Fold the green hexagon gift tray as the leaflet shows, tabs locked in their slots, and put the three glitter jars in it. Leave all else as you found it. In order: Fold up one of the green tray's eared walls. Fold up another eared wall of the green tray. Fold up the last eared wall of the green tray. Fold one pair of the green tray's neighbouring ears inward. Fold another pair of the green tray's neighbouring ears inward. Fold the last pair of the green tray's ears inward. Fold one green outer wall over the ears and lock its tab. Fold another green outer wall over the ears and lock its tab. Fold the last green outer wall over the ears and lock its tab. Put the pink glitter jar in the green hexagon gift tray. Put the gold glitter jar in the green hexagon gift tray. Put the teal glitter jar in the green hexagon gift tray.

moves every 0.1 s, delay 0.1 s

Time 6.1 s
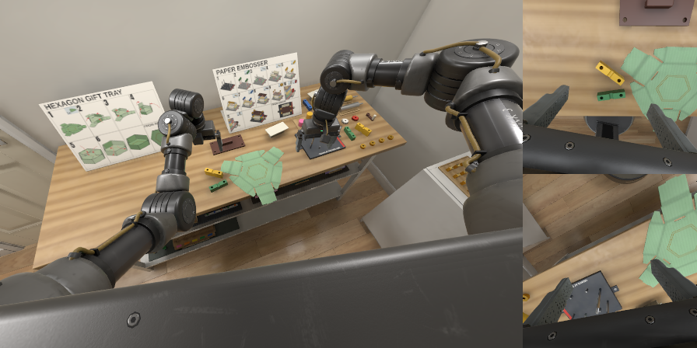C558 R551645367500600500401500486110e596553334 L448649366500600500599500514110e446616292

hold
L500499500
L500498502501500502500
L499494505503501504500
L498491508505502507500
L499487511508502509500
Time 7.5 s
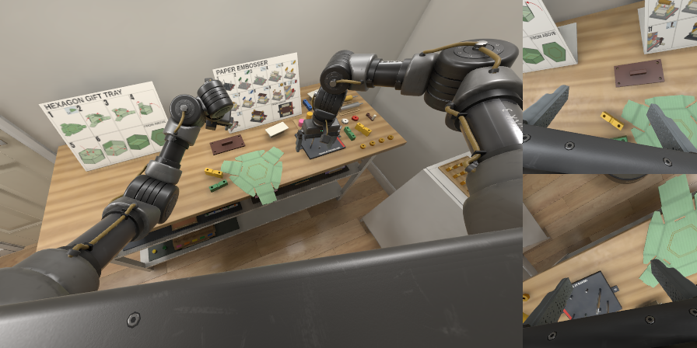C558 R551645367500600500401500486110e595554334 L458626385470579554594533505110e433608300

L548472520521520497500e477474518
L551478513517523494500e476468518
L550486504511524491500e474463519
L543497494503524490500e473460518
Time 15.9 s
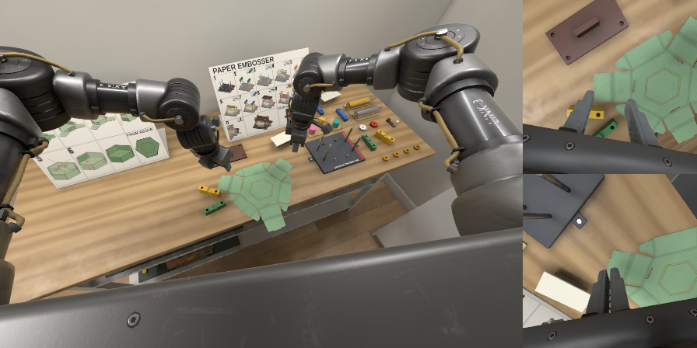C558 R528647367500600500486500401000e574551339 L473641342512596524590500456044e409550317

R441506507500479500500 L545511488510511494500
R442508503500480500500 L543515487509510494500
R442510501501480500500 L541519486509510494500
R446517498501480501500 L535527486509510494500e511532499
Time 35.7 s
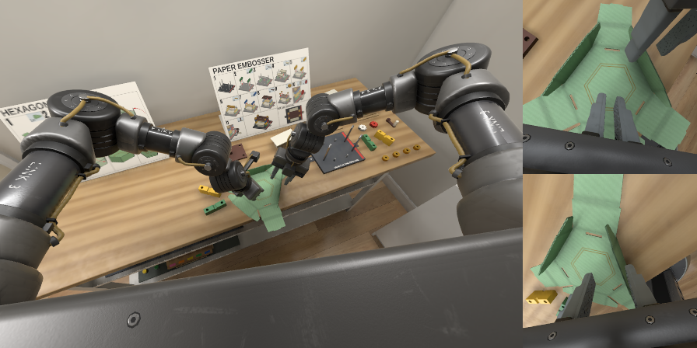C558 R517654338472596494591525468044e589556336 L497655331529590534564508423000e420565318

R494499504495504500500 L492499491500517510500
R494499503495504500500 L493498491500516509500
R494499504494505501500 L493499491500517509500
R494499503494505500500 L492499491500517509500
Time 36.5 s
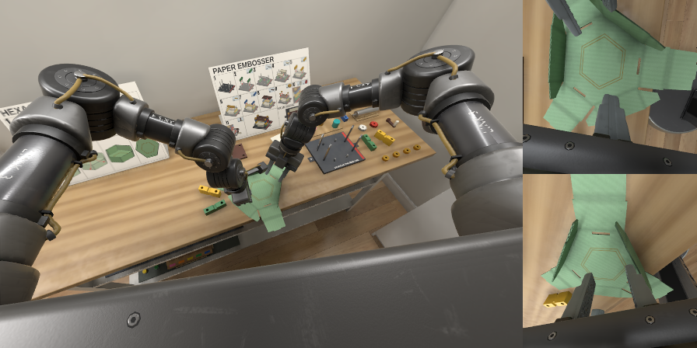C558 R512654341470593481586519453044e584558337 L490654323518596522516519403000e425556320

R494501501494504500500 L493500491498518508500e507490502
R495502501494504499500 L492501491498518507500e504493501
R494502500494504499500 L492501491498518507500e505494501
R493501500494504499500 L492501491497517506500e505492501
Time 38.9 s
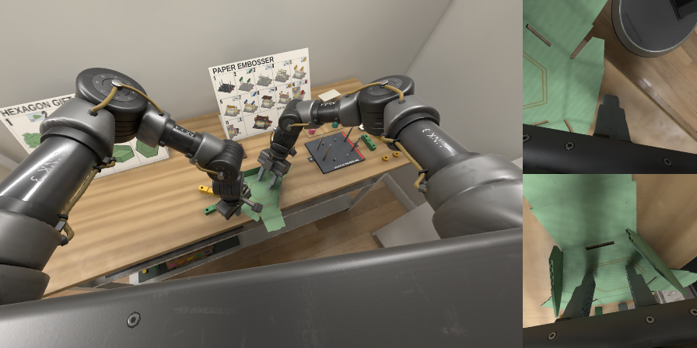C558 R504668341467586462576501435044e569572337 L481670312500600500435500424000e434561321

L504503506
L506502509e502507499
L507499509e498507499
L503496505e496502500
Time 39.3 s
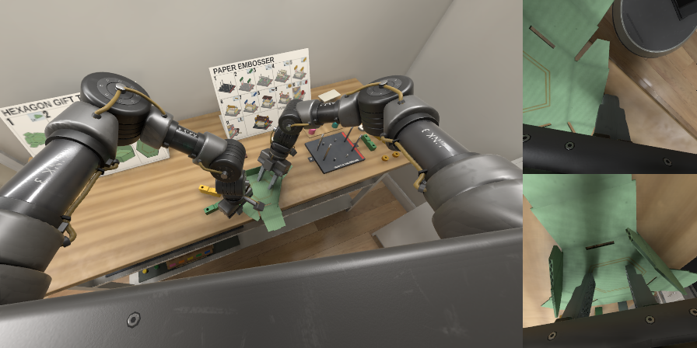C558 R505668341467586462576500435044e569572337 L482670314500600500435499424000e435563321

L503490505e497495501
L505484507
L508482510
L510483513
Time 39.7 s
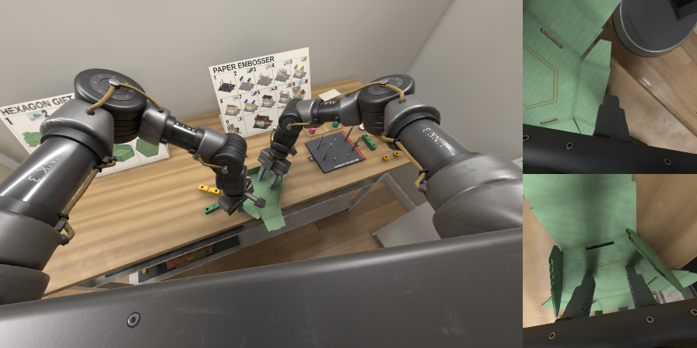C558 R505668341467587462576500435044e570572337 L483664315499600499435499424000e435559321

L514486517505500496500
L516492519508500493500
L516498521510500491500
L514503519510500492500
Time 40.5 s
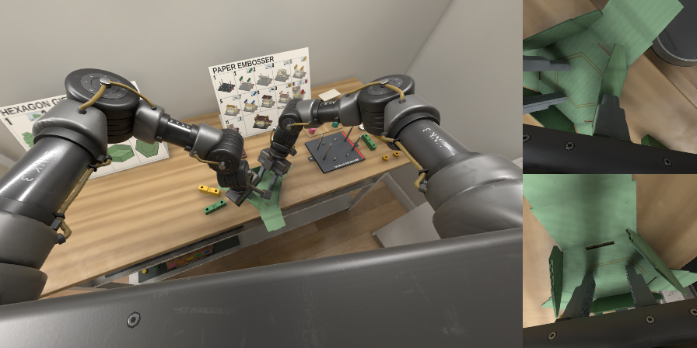C558 R504668341467586462576500435044e570572337 L493664326516597519437525426000e431562320

L502510504502500498500
hold
hold
hold
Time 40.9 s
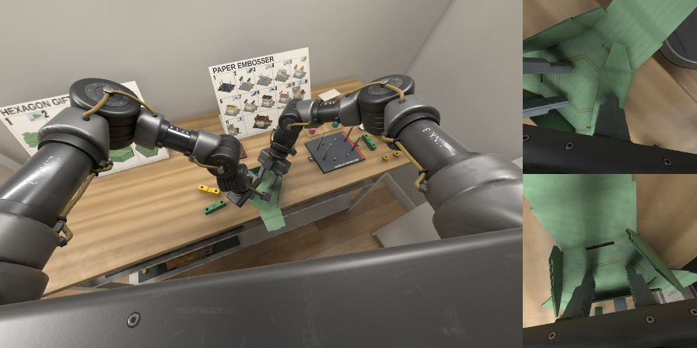C558 R504668341467586462576500435044e570572337 L493666327518596521438528427000e430564320

hold
hold
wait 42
L497488497
L493475493e495477502
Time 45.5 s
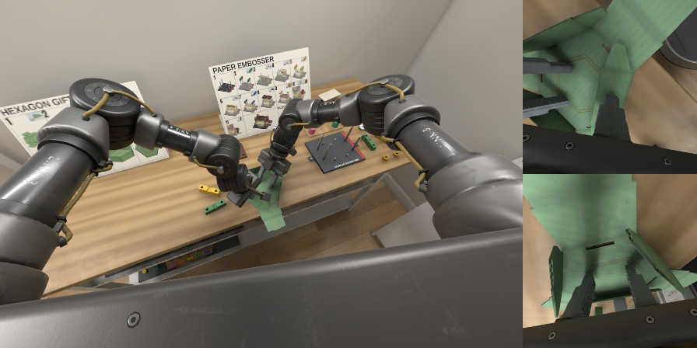C558 R504668341467586462576500435044e570572337 L493666327518596521438528427000e429563320

L491472491
L489480490499499500540
L486488496496494499540
L483492506493489498540
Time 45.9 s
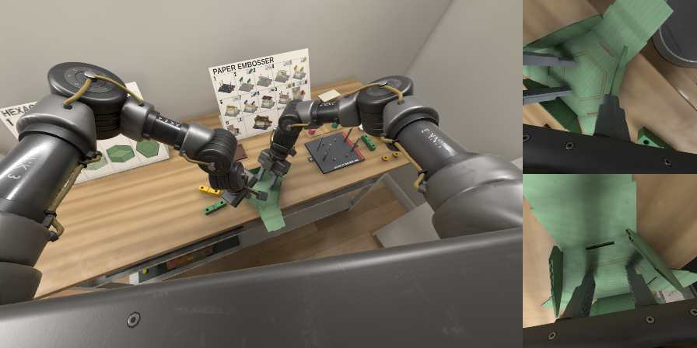C558 R504668341467586462576500435044e569572337 L489657323518596521439527426006e425556320

L482495513491487498540
L483497515490486498540
L485498517490486498540
L486500519490486499532
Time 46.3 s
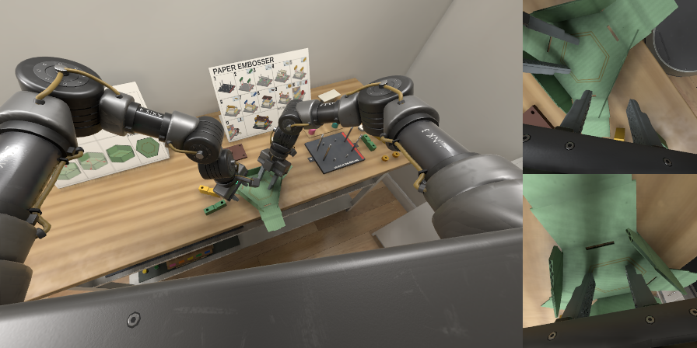C558 R505668341467586462576500435044e569572337 L482654327518598512455519413064e417555319

L488501522490486499500
L490503523490486500500
L492505524491487500500
L495508524492488500500e511505503
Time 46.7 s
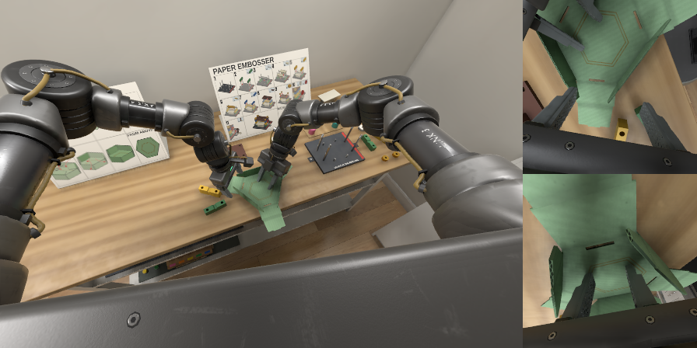C558 R505668341467586462576500435044e569572337 L478655336517599502473506404089e415556319

L499520517495492500500
L503532507
L503533500
L501524500500500500500
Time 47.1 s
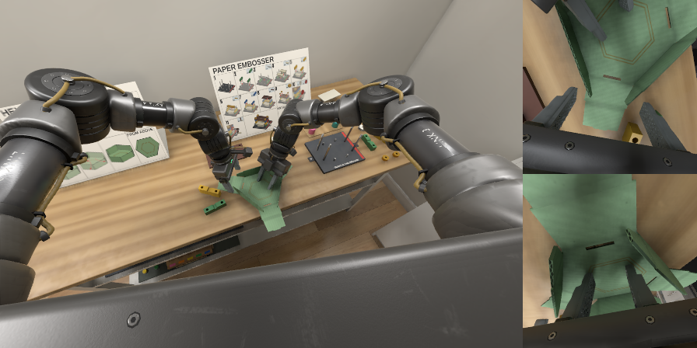C558 R504668341467586462576500435044e569572337 L477664341517598497482500402089e420563319

L500513501
hold
hold
L500500501500500500460
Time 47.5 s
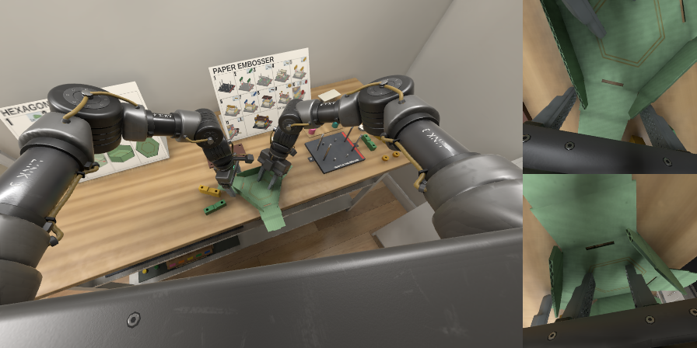C558 R504668341467586462576500435044e569572337 L478668341517598497482500402089e421565318

L499500501500500500460
L499500501500500500460
L500500501500500500460
L500501501500500500461
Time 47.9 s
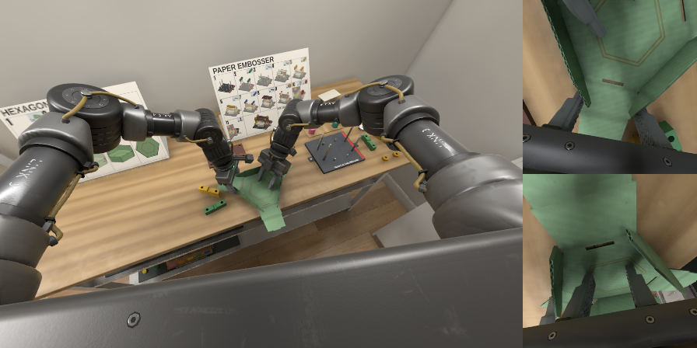C558 R504668341467586462576500435044e569572337 L478668341517598497483500402052e421565318

hold
hold
hold
L502500500500500500495
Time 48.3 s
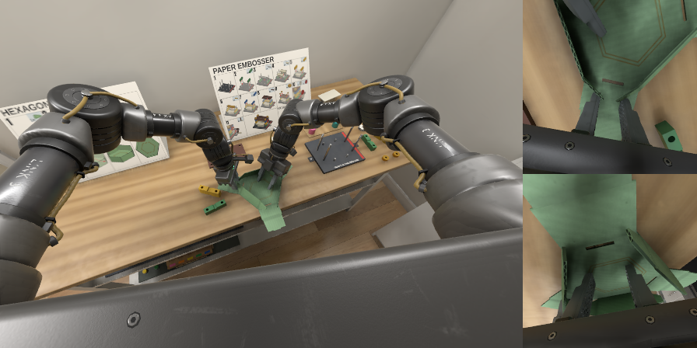C558 R505668341467586462576500435044e570572337 L477668341517598497482500402027e421565318

L507500499
L514500498500500500496
L522500497
L523500497
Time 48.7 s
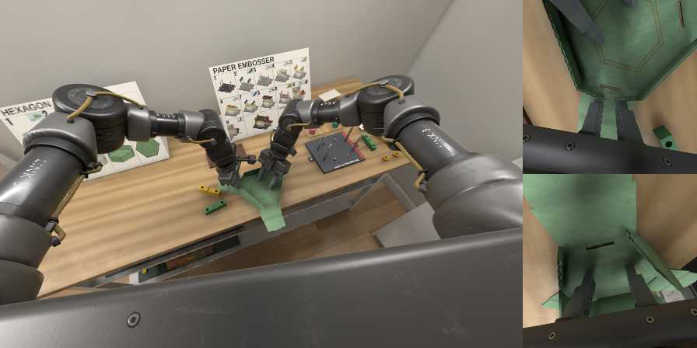C558 R505668341467586462576500435044e570572337 L482668340517599498483500402018e424566319

L507500500
L488500503
L477499505e483494499
L477497505
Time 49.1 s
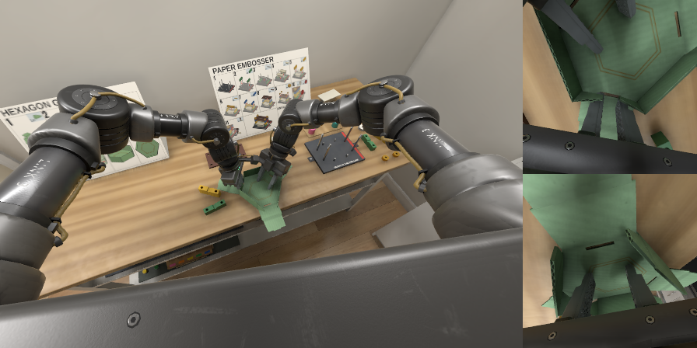C558 R504668341467586462576500435044e569572337 L480668341517599498482501402018e422565319

L483488504
L490480502
L494473502
L497472502
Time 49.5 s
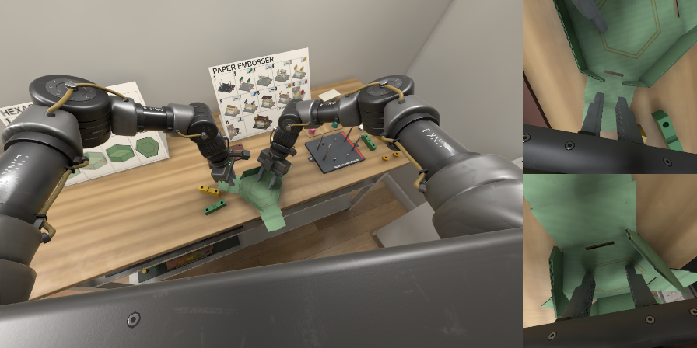C558 R504668341467586462576500435044e569572337 L474660341517599498483501402018e417559319

L498482501
hold
L500500501
hold
hold
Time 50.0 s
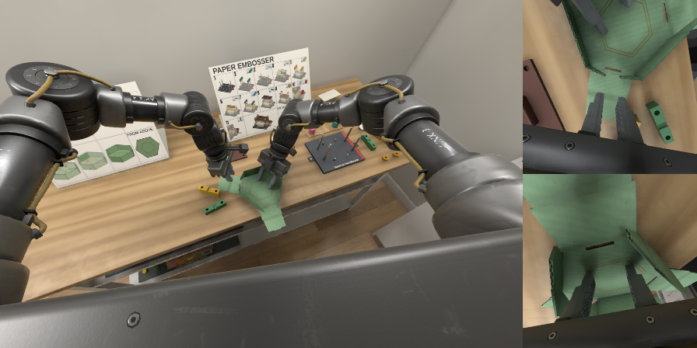C558 R504668341467586462576500435044e569572337 L474655342517599498483501402018e415556319

hold
hold
L500501502
hold
hold
L499501501
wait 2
R500498499 L509499500499500496526
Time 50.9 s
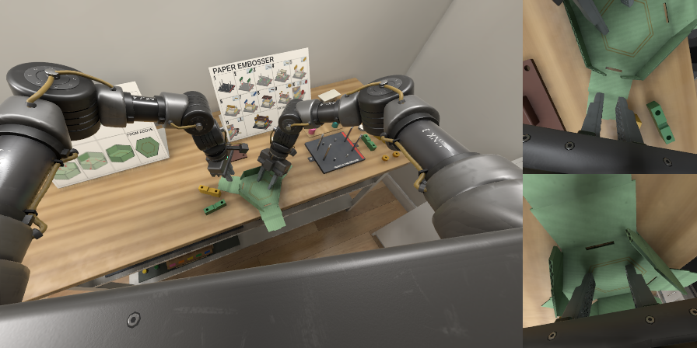C558 R504668341467586462576500435044e569572337 L474656342517599497483500402018e415556319

R500487499 L518497498498500492500
R499471500 L523496497498500490500
R501462502501500499540 L522496495498500491500
R509470509505500496540 L523497494498500490500e497506498
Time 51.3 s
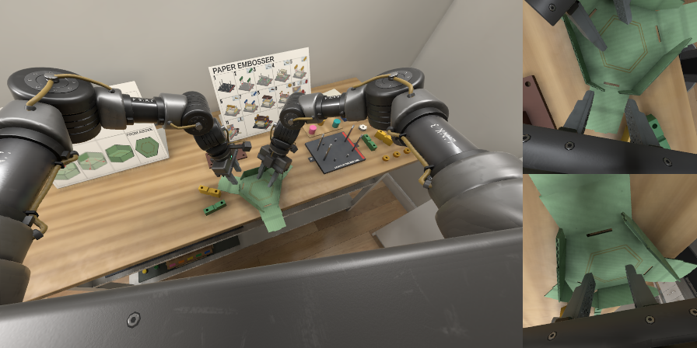C558 R505658341468587462576500435044e573565337 L482654340528596495483500402044e414559317

R517483519509500492540 L522499495499500490500
R522494526511500490540 L522502496499500490500
R522499528512500489529e494480502 L522504497498500490500
R522504527513500489500 L522505497498500490500
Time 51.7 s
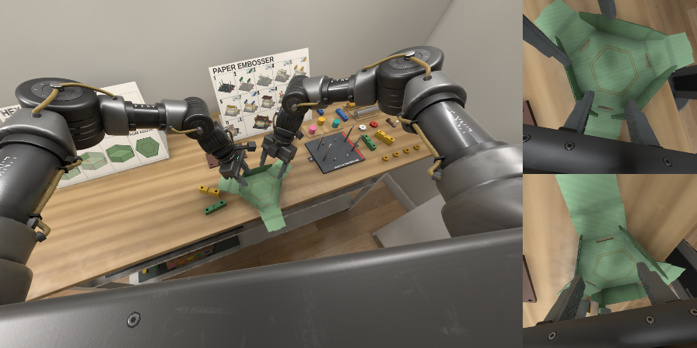C558 R513654350479595476576500435087e573557338 L491655339542591493483500402044e414563317

R520506524512499490500 L521505496498500491500
R514505515508500493500 L514504497
R506502506503500497500
hold
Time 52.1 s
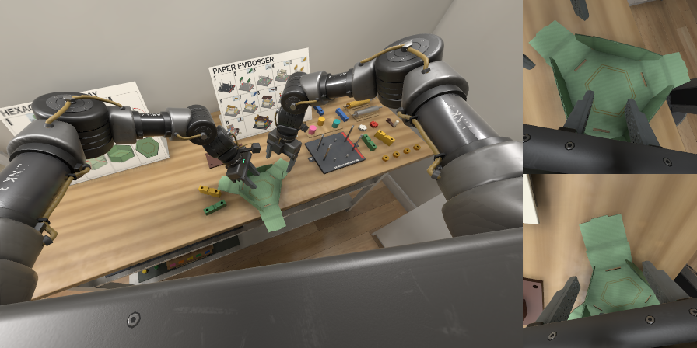C558 R518656357489598487576500435088e571555339 L497656338549587491482500402044e415568316

L499500499500500499500
L499500499
hold
hold
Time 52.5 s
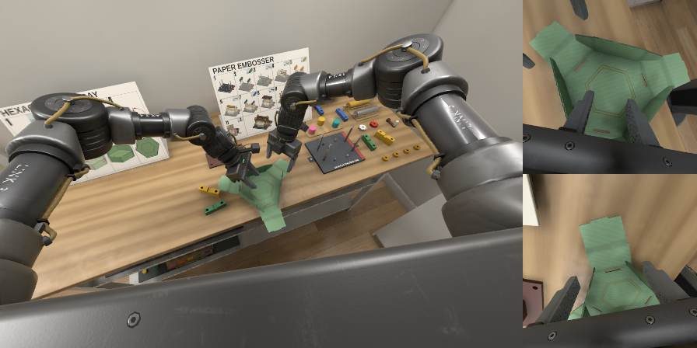C558 R518656357489598487576500436088e571555339 L497656338549586491482500402044e414568316

hold
L501500499
hold
hold
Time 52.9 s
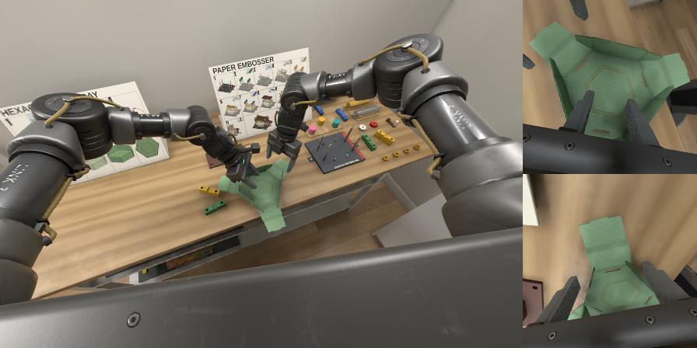C558 R518656357489598487576500436088e571555339 L497656337549586491482500402044e414568316

L500500499
hold
hold
L500517500
R500502500 L500532499
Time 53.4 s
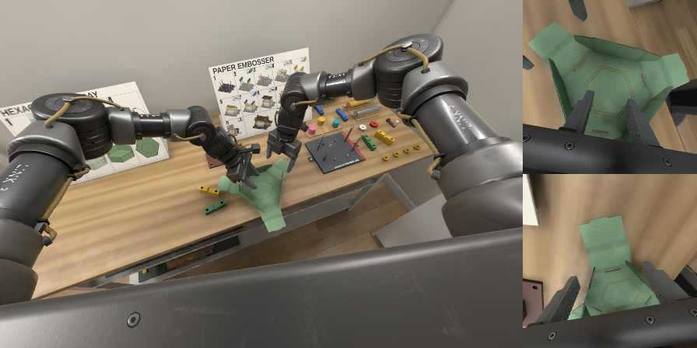C558 R518656357489598487576500436088e571555339 L497658337549587491482500402044e415569316

R499516498 L500531499
R498530497 L500519500
R498532496 L500512500
R498523498 L500511499
